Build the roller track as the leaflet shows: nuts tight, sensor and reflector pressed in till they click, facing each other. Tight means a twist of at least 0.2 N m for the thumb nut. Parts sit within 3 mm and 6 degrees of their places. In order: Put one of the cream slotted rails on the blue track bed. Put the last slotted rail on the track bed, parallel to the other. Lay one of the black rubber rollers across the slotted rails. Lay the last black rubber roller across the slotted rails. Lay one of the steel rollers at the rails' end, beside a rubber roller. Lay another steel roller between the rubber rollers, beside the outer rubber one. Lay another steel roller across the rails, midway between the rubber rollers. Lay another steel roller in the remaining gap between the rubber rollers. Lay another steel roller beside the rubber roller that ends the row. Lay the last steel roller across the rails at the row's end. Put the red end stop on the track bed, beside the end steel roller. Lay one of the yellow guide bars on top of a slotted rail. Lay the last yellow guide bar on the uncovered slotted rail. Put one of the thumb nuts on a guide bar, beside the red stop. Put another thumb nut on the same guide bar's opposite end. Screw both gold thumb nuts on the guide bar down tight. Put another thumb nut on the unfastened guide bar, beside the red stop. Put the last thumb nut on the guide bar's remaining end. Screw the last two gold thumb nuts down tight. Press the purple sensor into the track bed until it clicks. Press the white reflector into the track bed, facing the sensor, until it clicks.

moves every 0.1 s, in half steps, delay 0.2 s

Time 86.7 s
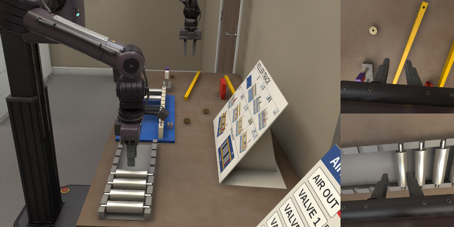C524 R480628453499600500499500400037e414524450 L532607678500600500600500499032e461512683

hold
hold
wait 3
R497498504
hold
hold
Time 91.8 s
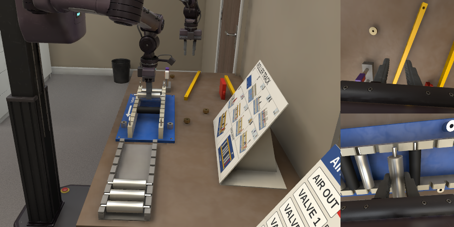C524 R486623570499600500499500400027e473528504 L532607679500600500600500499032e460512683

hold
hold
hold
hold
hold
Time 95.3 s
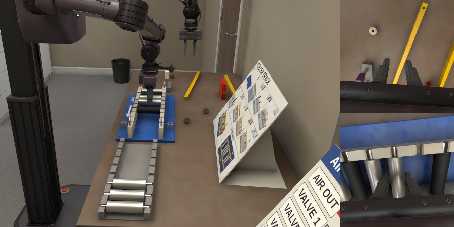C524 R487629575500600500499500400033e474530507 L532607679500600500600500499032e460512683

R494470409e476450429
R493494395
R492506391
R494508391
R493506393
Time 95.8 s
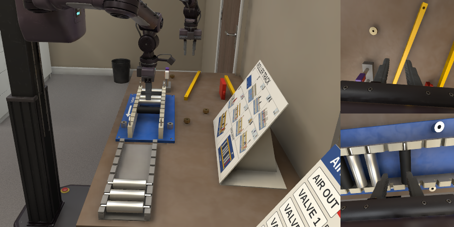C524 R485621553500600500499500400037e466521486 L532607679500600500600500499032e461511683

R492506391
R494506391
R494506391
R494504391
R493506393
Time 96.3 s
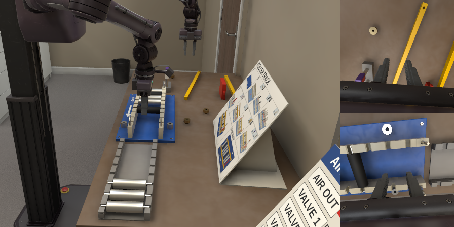C524 R484623523500600500499500400037e447521465 L532607679500600500600500499032e461511683

R493506393
R493506393
R495506393
R495506393
R493504393
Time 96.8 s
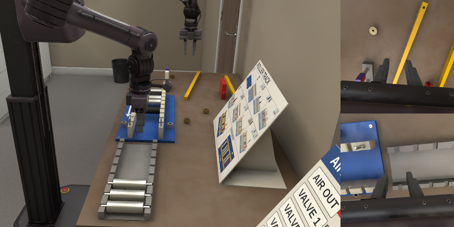C524 R482624493499600500499500400037e427522454 L532607679500600500600500499032e461511683

R493504393
R493506395
R493506395
R493504395
R494504399
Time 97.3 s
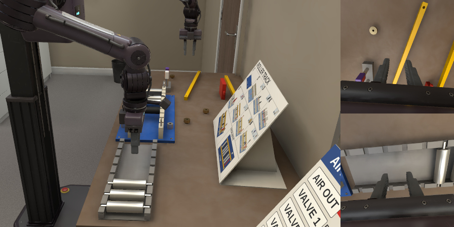C524 R481626463499600500499500400037e415523451 L532607678500600500600500499032e461511683

R495504418
R496502442
R497498473
R499496494
hold
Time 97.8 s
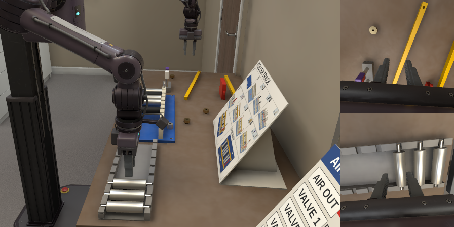C524 R480628441499600500499500400037e415524450 L532607678500600500600500499032e461511683

hold
hold
hold
R497498504
R497498506
hold
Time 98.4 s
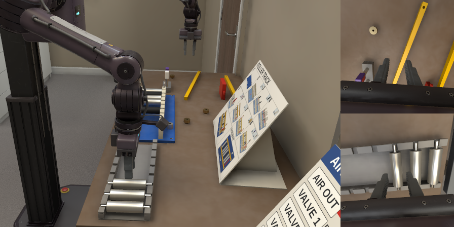C524 R480628441500600500499500400037e415524450 L532607678500600500600500499032e461511683

hold
hold
R498514502
R496530501
R496536499
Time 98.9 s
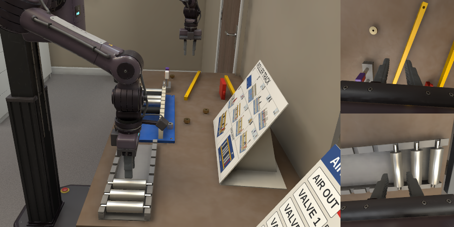C524 R480629441500600500499500400037e415524451 L532607678500600500600500499032e461511683

R498534500500500498500
R498530502
R498526502
R498514502
hold
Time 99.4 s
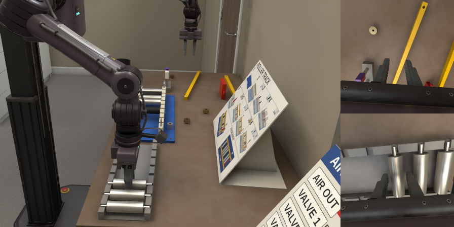C524 R480638441500600500499500400037e419526451 L532607678500600500600500499032e461511683

hold
R500496502500500500463
hold
R498498502
hold
hold
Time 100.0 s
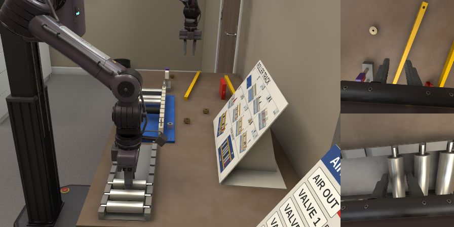C524 R480639441500600500499500400028e419526452 L532607678500600500600500499032e461511683

hold
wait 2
R498474502
R499448506
R501432527
R498430553
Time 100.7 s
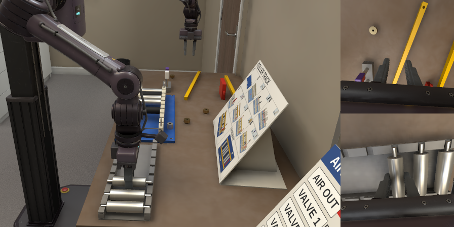C524 R480632442500600500499500400027e416525451 L532607678500600500600500499032e461511683

R500448579
R503472596
R506482603
R504484602
R504486602
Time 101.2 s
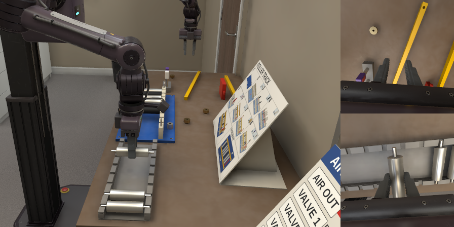C524 R481622463500600500499500400027e414524450 L532607679500600500600500499032e461511683

R502486602
R502484602
R502484602e560490517 Le505506493
R503484604
R504482602
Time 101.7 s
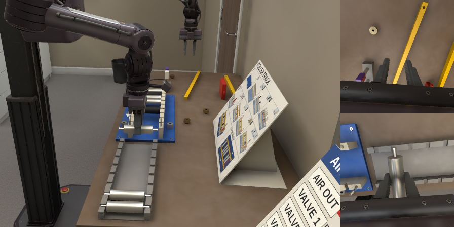C524 R482619491500600500499500400027e425523453 L532607678500600500600500499032e461512683

R502486602
R502488600
R502496602
R502504602e579500557
R502512600e579502567
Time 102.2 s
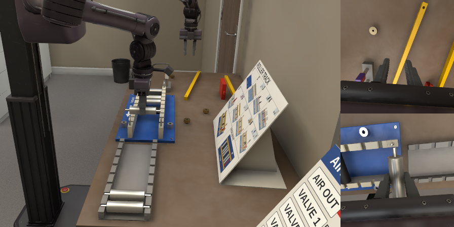C524 R484616519500600500499500400027e444522463 L532607679500600500600500499032e461512683

R504514600
R502516600
R502516598
R502518598
R501518592
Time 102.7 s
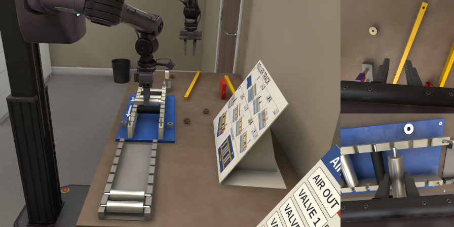C524 R485620547500600500499500400027e463525482 L532607679500600500600500499032e460512683

R501518571
R500518547
R498510522
R497502504
hold
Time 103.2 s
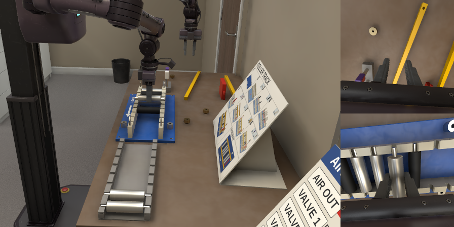C524 R486625565500600500499500400027e471530498 L532607679500600500600500499032e460512683

hold
hold
hold
R499498496
hold
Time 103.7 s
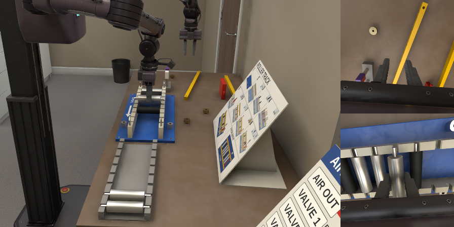C524 R486625565500600500499500400027e471530497 L532607679500600500600500499032e460512683

hold
hold
hold
R498504498
R498508498
R496508497
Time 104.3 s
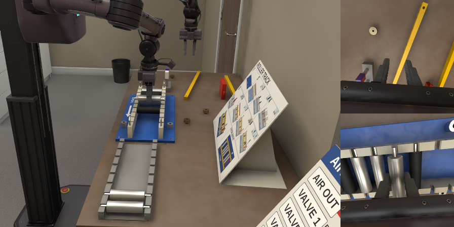C524 R486625564500600500499500400027e471530497 L532607679500600500600500499032e460512683

R498508498
R498516498
R496522497e504504513
R496522497e504504513
R498520500e502512511
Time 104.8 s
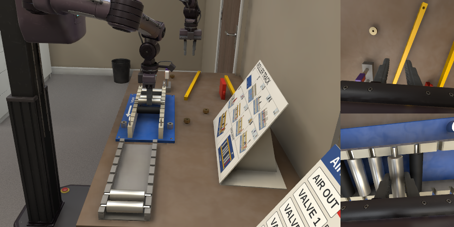C524 R486630564500600500499500400027e471531498 L532607679500600500600500499032e460512683

hold
R498502498
hold
hold
R498498498500500500510
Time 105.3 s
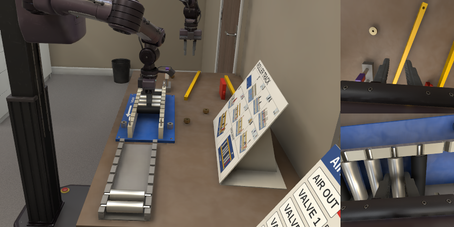C524 R486633564500600500499500400027e471533499 L532607679500600500600500499032e460512683

R498498498500500500506
hold
hold
hold
hold
hold
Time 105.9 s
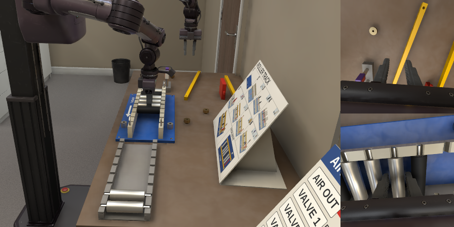C524 R486633564500600500499500400033e471533499 L532607679500600500600500499032e460512683

hold
R498472500
R497444493500500500504
R494438464
R494448432e476454441
R495470408e466454431 Le508502491
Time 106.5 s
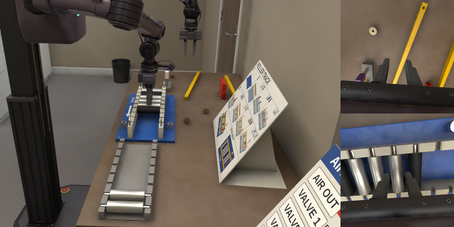C524 R486624561500600500499500400035e470528494 L532607679500600499600500499032e460512683

R493494393e453474422
R492506391e447492425
R494506391
R494506391
R494506391
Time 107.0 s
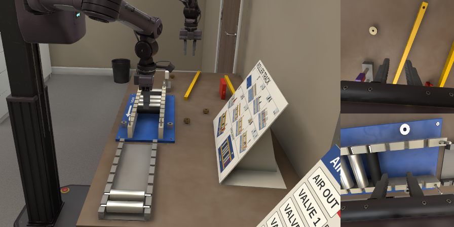C524 R485621533500600500499500400037e456521473 L532607679500600500600500499032e460512683

R492506391
R494506391
R494506391
R493506393
R493506393
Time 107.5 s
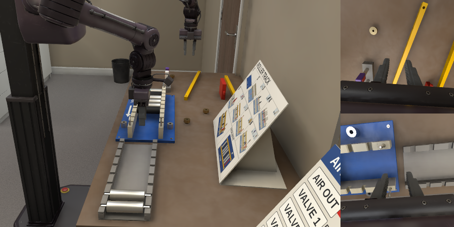C524 R483623503500600500499500400037e434522457 L532607679500600500600500499032e460512683

R493506393
R493506393
R493506393
R493504393
R495504393e480496496
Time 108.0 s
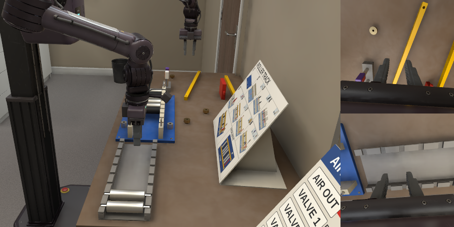C524 R482625473500600501499501400037e418524451 L532607679500600500600500499032e461512683

R493506393
R493506393
R493504395
R496502400
R495502418
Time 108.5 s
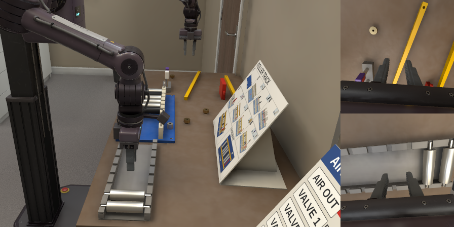C524 R480627443500600501499501400037e414524450 L532607678500600500600500499032e461512683

R496502442
R497500473
R497498493
R498496502498500498500
hold
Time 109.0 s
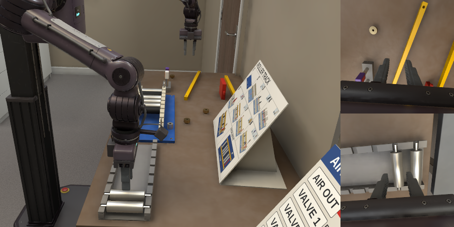C524 R480628429500600501499501400037e417525451 L532607678500600500600500499032e461512683

hold
hold
hold
R499498504
R497498506
hold
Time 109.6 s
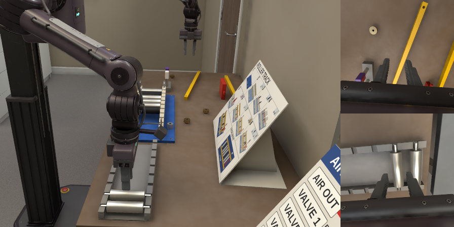C524 R480628429500600500499500400037e416525451 L532607678500600500600500499032e461512683

hold
hold
R498512500
R498528498
R498534500
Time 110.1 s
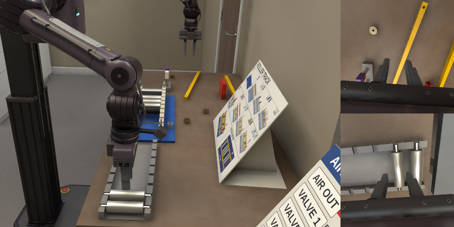C524 R480629429500600500499500400037e417525451 L531607678500600500600500499032e461512683

R498532502
R498530502
R498526502
R498514502
hold
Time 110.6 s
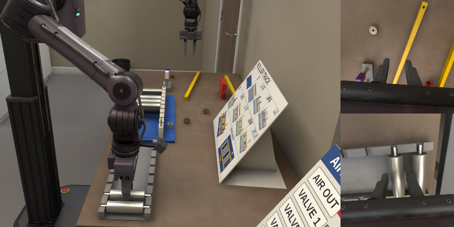C524 R480638429500600500499500400037e421527452 L532607678500600500600500499032e461512683

R498498502
R498498502500500500463
hold
hold
hold
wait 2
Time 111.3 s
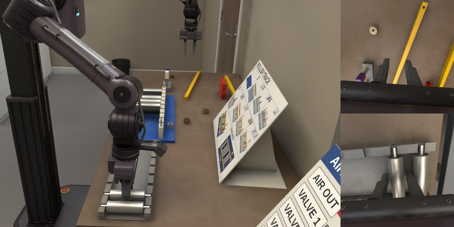C524 R480639429500600500499500400027e421527452 L532607678500600500600500499032e461512683

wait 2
R498470502
R497444506
R499432530
R501432559
R503450584
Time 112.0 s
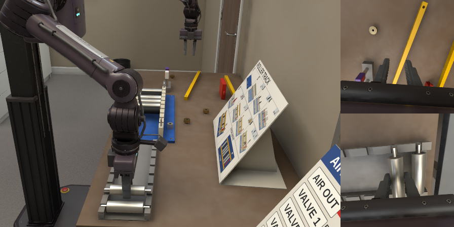C524 R480632430500600500499500400027e416525451 L532607678500600500600500499032e461512683

R502474600
R503486606
R505488607
R503488604
R503486604
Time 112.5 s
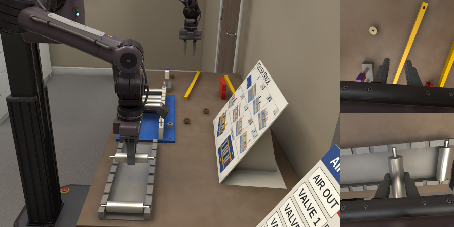C524 R481622455500600500499500400027e413524450 L532607679500600500600500499032e461512683

R501486604e541492510 Le505502493
R503486606
R505484605
R503486604
R503488604
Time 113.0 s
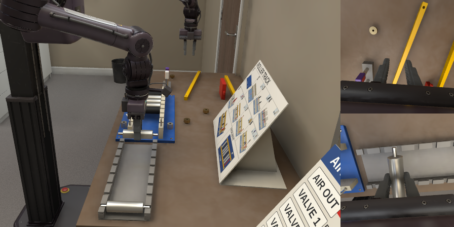C524 R483619484500600500499500400027e423523452 L532607678500600500600500499032e461511683

R501488604
R501486604e576490540
R503490604
R503500604
R502514602
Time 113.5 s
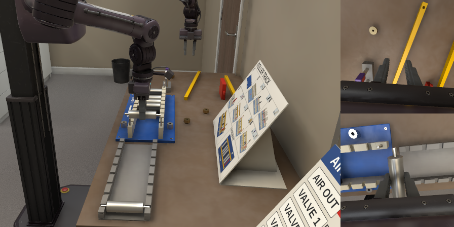C524 R484616512500600500499500400027e442521461 L532607679500600500600500499032e461511683

R502526598
R504532590e568520571
R502532569e552514560
R500528547e533516543
R498516520
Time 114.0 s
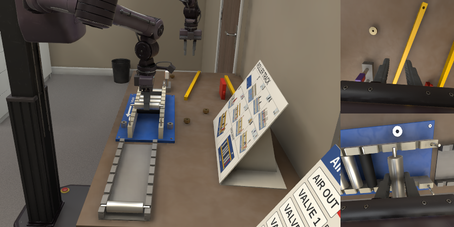C524 R486622539500600500499500400027e460525478 L532607679500600500600500499032e461511683

hold
hold
hold
hold
hold
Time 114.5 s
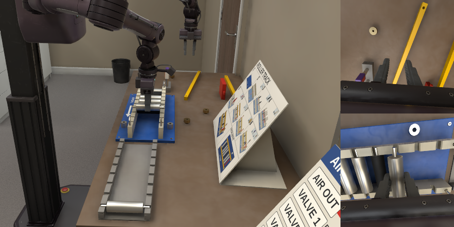C524 R486626543500600500499500400027e462527480 L532607679500600500600500499032e460511683

R498498498
R499498496
hold
hold
hold
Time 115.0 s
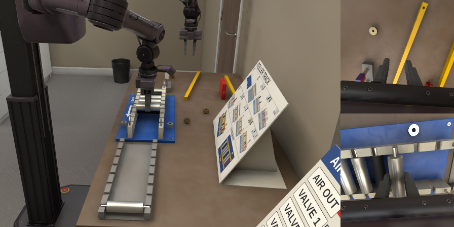C524 R486626543500600500499500400027e462527480 L532607679500600500600500499032e461511683

R498504500
R496508499
R496508497
R498508498
R498514498
R496520497
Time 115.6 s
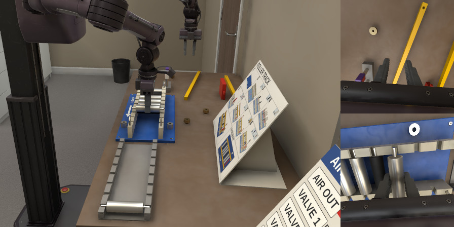C524 R486628543500600500499500400027e462528480 L532607679500600500600500499032e461511683

R496524499
R498522500
hold
R498502500
hold
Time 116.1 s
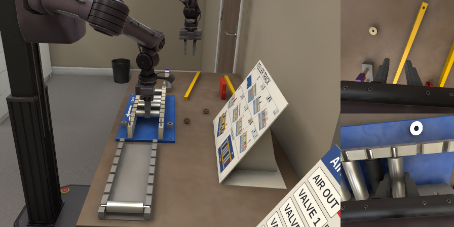C524 R486633543500600500499500400027e462531481 L532607679500600500600500499032e461511683

hold
R498498498500500500510
R498498498500500500506
hold
hold
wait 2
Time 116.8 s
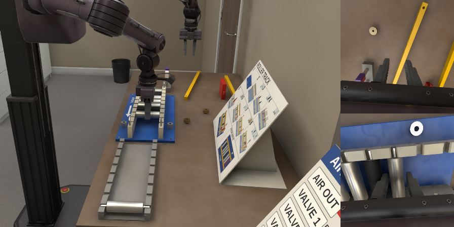C524 R486633543500600500499500400033e462531481 L532607679500600500600500499032e461511683

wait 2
R496474499
R497450495
R497440471
R494444442500500500504
R493466417
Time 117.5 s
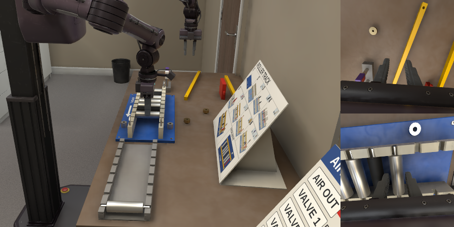C524 R486626542500600500499500400033e460527478 L532607679500600500600500499032e461511683

R494492401e442484441
R493506395
R495506395
R494506397
R494506399
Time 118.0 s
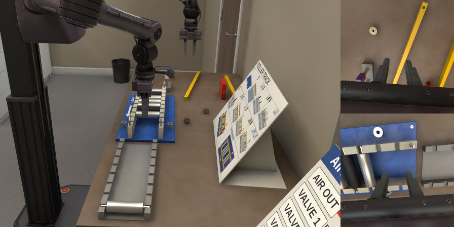C524 R485621518500600500499500400037e442523461 L532607679500600500600500499032e461511683

R492506399
R492504399
R492504399
R494506399
R494506399
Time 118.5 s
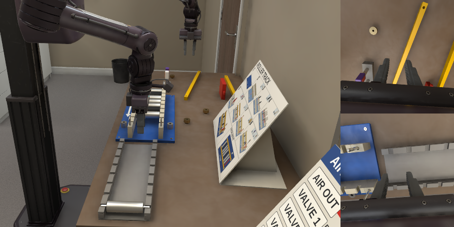C524 R483623489500600500499500400037e424524453 L532607679500600500600500499032e461511683

R494506399
R492504399
R492504399
R494504399
R494504399
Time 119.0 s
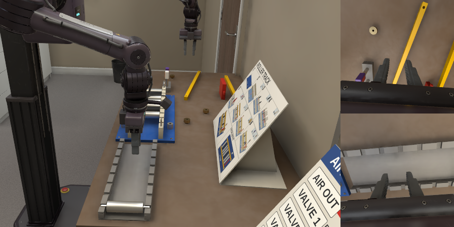C524 R482625461500600500499500400037e414525450 L532607678500600500600500499032e461511683

R494504401
R492506401e520496502
R494506401e532496504
R497502406
R494500424
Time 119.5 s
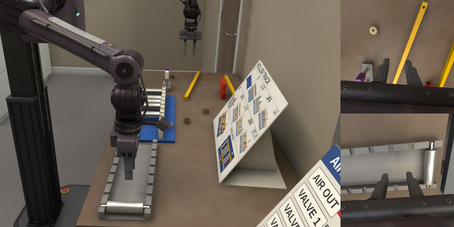C524 R480627433500600501499501400037e417524451 L532607678500600500600500499032e461511683

R495500448498498500500
R496500475
hold
R498496502
hold
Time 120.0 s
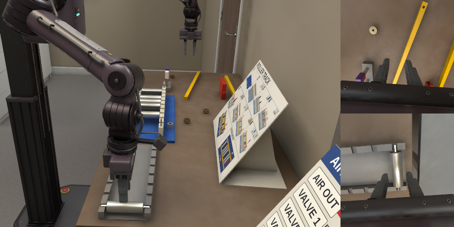C524 R480628417500600500500500400037e421525452 L532607678500600500600500499032e461511683

R498500502
R497514504
R497528504500502500500
R497534504
R498534502
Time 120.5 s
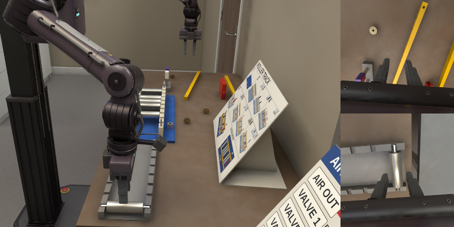C524 R480630417500600500500500400037e423526453 L532607678500600500600500499032e461511683

R498530502
R497524504
R498512502
R498502502
hold
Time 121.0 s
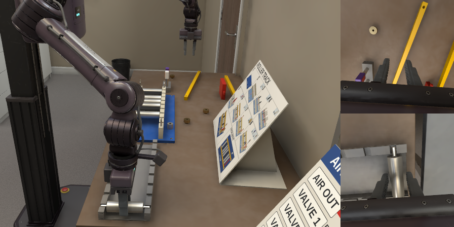C524 R479639417500600500499500400037e426529454 L532607678500600500600500499032e461511683

R497496504500500500463
hold
hold
hold
hold
R498498502
